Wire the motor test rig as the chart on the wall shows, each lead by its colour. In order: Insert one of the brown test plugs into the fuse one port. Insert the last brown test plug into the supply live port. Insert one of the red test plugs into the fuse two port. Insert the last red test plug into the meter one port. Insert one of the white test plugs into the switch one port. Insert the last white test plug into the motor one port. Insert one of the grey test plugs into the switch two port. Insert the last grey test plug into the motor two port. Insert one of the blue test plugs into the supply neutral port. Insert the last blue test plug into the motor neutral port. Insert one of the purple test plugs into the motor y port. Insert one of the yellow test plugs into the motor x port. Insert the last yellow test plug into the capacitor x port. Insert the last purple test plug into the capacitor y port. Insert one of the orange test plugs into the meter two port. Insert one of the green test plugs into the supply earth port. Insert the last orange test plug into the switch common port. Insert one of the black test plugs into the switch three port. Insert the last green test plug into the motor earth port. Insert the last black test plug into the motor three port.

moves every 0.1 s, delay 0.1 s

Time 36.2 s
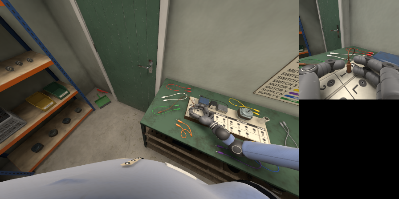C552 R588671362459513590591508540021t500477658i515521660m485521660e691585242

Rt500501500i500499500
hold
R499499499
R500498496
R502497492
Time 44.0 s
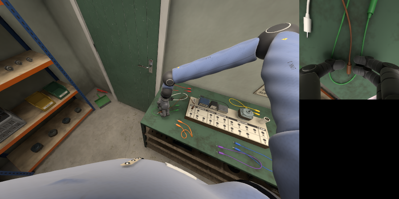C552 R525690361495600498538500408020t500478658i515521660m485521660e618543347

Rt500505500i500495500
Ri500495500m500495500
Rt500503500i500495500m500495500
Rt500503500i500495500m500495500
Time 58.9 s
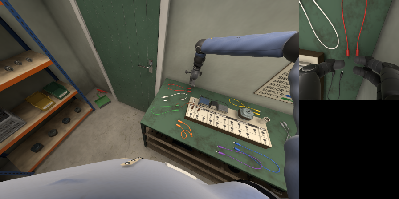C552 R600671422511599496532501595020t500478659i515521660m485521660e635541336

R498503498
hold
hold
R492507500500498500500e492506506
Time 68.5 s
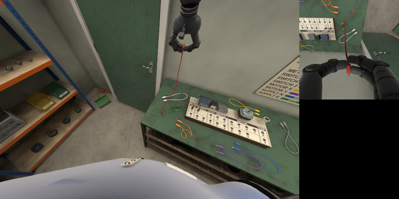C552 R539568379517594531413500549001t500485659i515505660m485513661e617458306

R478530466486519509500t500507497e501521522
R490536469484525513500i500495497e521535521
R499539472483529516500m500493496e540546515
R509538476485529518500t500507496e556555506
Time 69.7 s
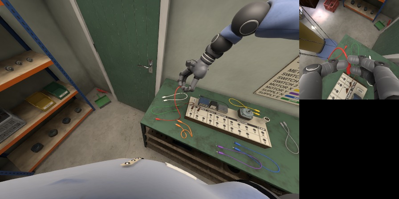C552 R549610354454589498501502600001t500486659i515504660m485513661e674518289

R523523494500519515500t500505497
R523523494502519515500t500506497
R522523495503519515500t500505497
R522523496503519515500t500506497
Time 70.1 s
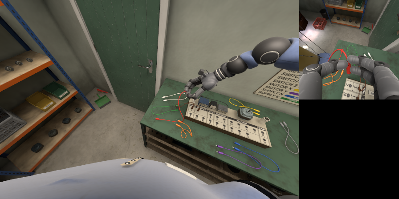C552 R559620352437576516529504596001t500486659i515504660m485513661e689539262

R521525496504519515500m500493496
R520528495506520515500t500507496i500495497e514532431
R520529495508522515500
R519529495509522515500
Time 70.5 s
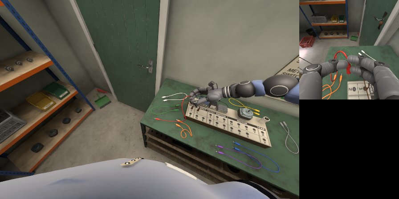C552 R568632352431559541555507583001t500486659i515504660m485513661e695553234

R517529495510520514500
R514527496510519512500
R511526497510518511500
R509525498510517510500
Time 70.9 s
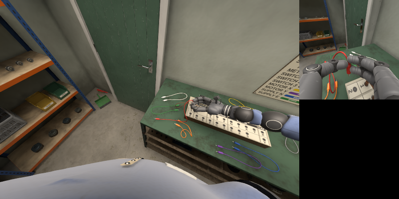C552 R575644351437539567575509565001t500486659i515504660m485513661e696562221

R508524498510517508500
R507523497511516507500
R506523497510514507500e495529527
R506524498509513505500
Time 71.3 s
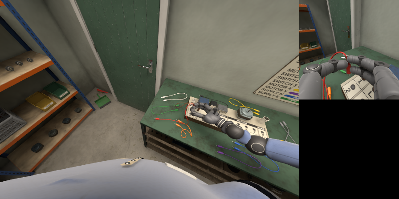C552 R580654350451521584587511548001t500486659i515504660m485513661e695572227

R504522499507509503500
R502518499
R500511500e497512502
R498504500t500505497i500497498m500494497e499506498
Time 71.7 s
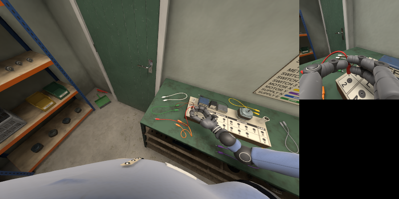C552 R582662350457515589590511542001t500486659i515504660m485513661e693581233

R497500499500501500500t500503498i500498499m500496498e500502500
hold
hold
Rt500504498
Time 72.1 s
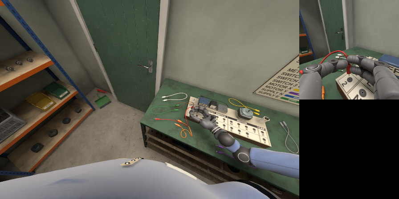C552 R582662350458515589591511541001t500485659i515504660m485513661e693582234

hold
R500502498501500500500
R502507497503500500500
R501508497504500500500
R499506500
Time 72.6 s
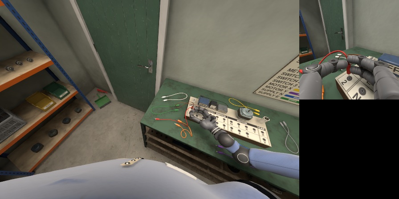C552 R583665350458513590591510541001t500485659i515504660m485513661e692584235

R498503502
R497503503
R497503502
R498502500
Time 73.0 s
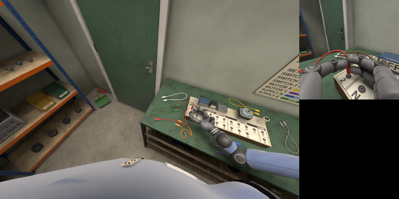C552 R582667351458511590590510541001t500485659i515504660m485513661e691586237

R499502499
R499502499
R499502499
Rm500495498
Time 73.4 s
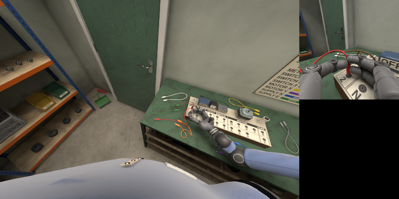C552 R582668351458511590591510541001t500485659i515504660m485513661e691587237

Rt500505497i500497498
Rt500506497i500496498m500494497
hold
Rt500510494i500493495m500491495
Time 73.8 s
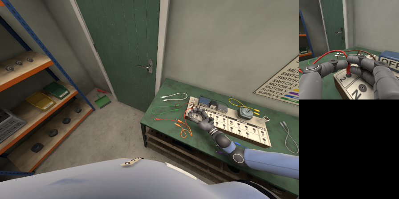C552 R582668351458511590591510541001t500485659i515504660m485513661e691587237

R499501498t500515491i500489493m500486493
R499503498t500516490i500488492m500486492
R499506499m500485492
R499508499t500516490
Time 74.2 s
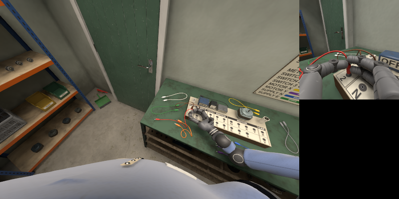C552 R582669351458511590590510541000t500486659i515503660m485513661e691588238

R499508498
R499509498499500500500
R499508499
R499506499
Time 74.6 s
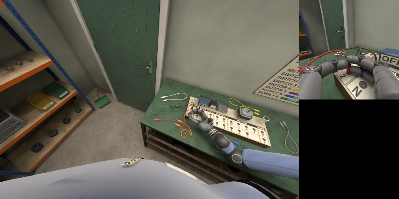C552 R582671351458511590590511541000t500486659i515503660m485513661e691589239

hold
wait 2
R500502498t500514491i500491494m500486492
R500499498t500506495i500501497m500495495
Rt500495500i500513500m500504498
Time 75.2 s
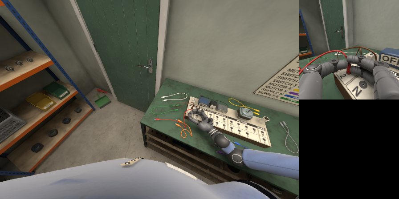C552 R582671351458512590590511541000t500486659i515504660m485513661e691588238

R500499497t500492501i500517501m500507499
R500499496t500491501i500517501m500508500
R500497497t500494500i500509501m500505500
Rt500498499i500503500m500502500
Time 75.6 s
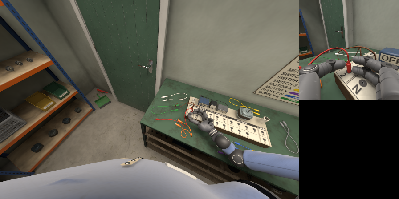C552 R582671350458512590590511541021t500478659i515521660m485521660e691588237

hold
Rt500501500
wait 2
R500498497
R502497492e502494495
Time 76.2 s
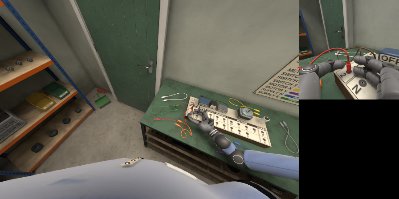C552 R582670350458512590590511541020t500478659i515521660m485521660e691588237

R506493483e504490482
R509487476501499500500e506486466
R506479472501493500500
R500472473500486500500
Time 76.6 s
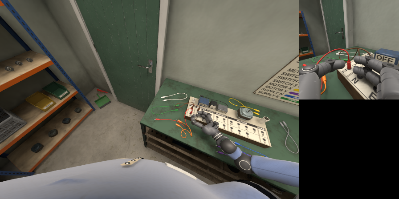C552 R586665340454511588589510545020t500478659i515521660m485521660e693581224

R488471484500477500500
R479473495499469499500
R475476502498465498500
R476481504498462496500
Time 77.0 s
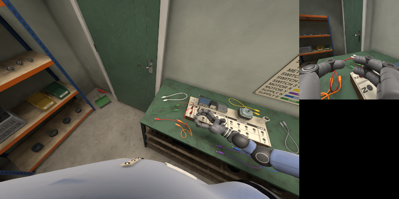C552 R578654336423513563564510576020t500478659i515521660m485521660e695569216

R474483506497460495500
R476486506497462492500e499495556
R478490506498464490500e496491568
R478491506499464488500
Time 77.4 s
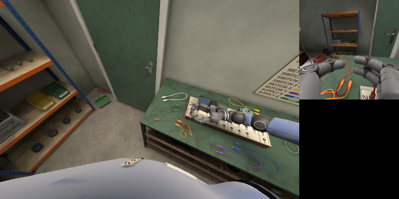C552 R567649336404523513516509598020t500478659i515521660m485521660e694566237

R480493507500467488500e486491581
R481495505502470489500e482498576
R482496504503471489500e476499575
R481496504504472489500e471495578
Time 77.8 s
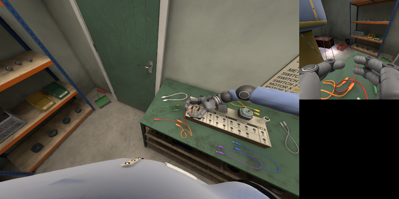C552 R560648337412538472472507596020t500478659i515521660m485521660e687565269

R481496504505473490500e466484578
R482497503506473490500e460473577
R482497503507473490500
R482497502508474490500
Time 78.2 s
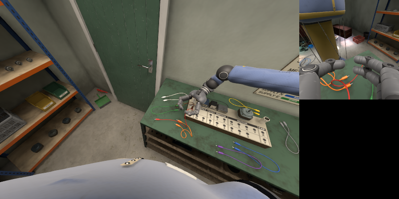C552 R553647338435553445438505579020t500478659i515521660m485521660e672556300

R482497502509473491500
R482497502511472493500e444458560
R481497502511471493500
R480497501513470493500
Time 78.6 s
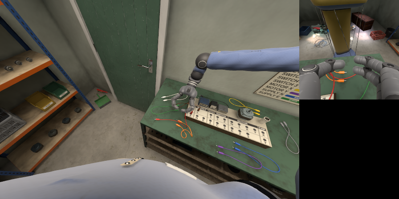C552 R547647338466567434412503548020t500478659i515521660m485521660e650539325

R478497500516467495500
R477497499517464497500e435459537
R474498499520460499500e438464531
R472500499522457502500e446472523
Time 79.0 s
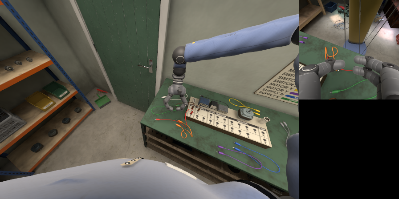C552 R539647339503584446400501496020t500478659i515521660m485521660e623523341

R470503498523454507500e456476515
R471507498521453511500e470480508
R470514498519453515500e484493505
R468521500517455518500e501509502
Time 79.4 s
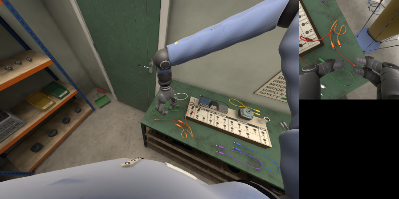C552 R529650340516597480422500437020t500478659i515521660m485521660e610515346

R468529500513458519500e514526501
R469533501509462519500e524538499
R475529501505472515500
R483522501503483510500
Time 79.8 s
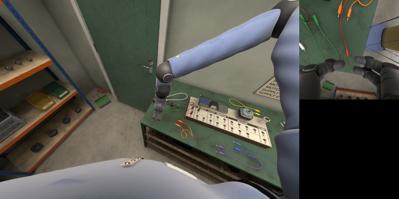C552 R513665341494600501477500403020t500478659i515521660m485521660e612527347

R490512500502492506500
hold
R498499499500500501500
hold
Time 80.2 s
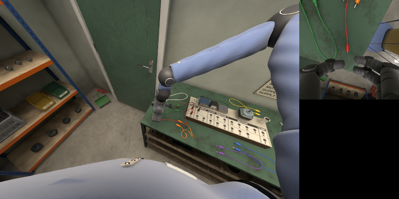C552 R511668341488599502485500401020t500478659i515521660m485521660e615531347

R500500499
R504507500500500500500
R508516501500498500500
R514526502500497500500e514520496
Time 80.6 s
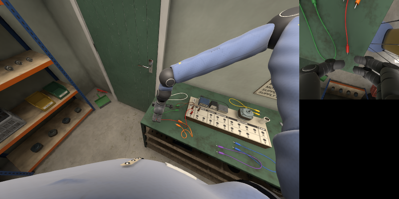C552 R513672342488599502486500401020t500478659i515521660m485521660e617534347

R520535502500497500500e518526494
R516535501500497500500e516527495
R509529500e510524497
R502520500e504518499
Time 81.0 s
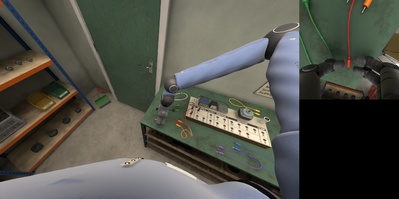C552 R520687342488599501490500400020t500478659i515521660m485521660e622545345

R499512499e501512500
R498505499e503505499
R499501500i500500501e502502499
Re502502499
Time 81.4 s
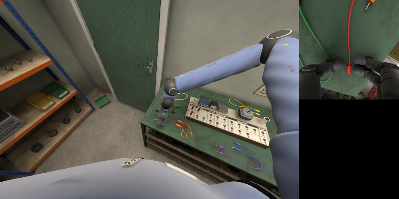C552 R520690342488599501490500401020t500478658i515520659m485521660e622547346

Ri500501502
Rt500502500i500499502m500498500
Rt500504500i500497502m500495500
hold
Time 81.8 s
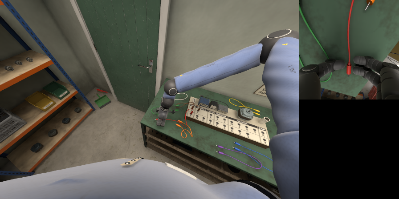C552 R520690342489599501490500401017t500480658i515519659m485519660e621547346

Rt500504500i500496501m500495500
Rt500503500i500497501m500495500
Rt500503500i500497501m500495500
Rt500503500i500497502m500495500
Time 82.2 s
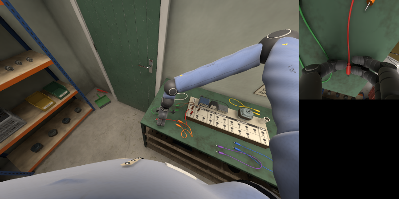C552 R520690343489599501490500401008t500484658i515515658m485514660e621548346

Rt500498501i500497502m500501500
Ri500497501
Ri500496501m500501499
Rt500498500
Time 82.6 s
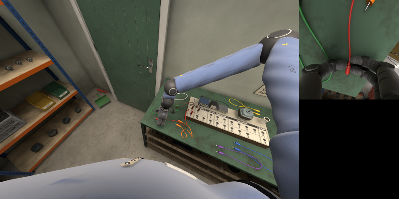C552 R520690342489599501490500401007t500483658i515511659m485514660e621548346

Ri500497501
Ri500497501
Ri500497501
Ri500497501
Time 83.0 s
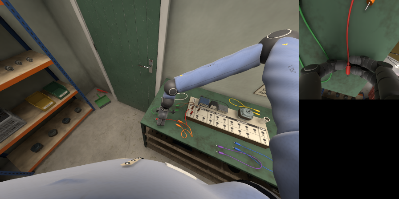C552 R520690342489599501490500401006t500482658i515508659m485514660e621548346

Ri500497501
Ri500497501
Ri500497501
Rt500501500i500500501
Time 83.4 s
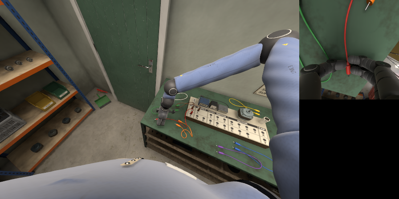C552 R520690342489599501490500401005t500482658i515505659m485514660e621547346

Rt500503499m500498499
Rt500506498i500499499m500496498
Rt500507497i500497499m500495498
hold
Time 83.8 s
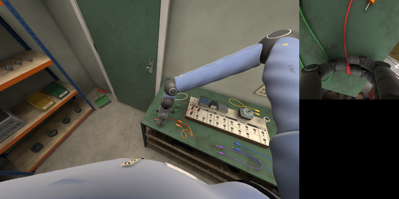C552 R520690342489599501490500401002t500485658i515505658m485513660e621548346

R499498500t500503499i500498500m500496499
R499495500i500499500m500497499
R499490500t500503499i500498500m500496499
R499485499
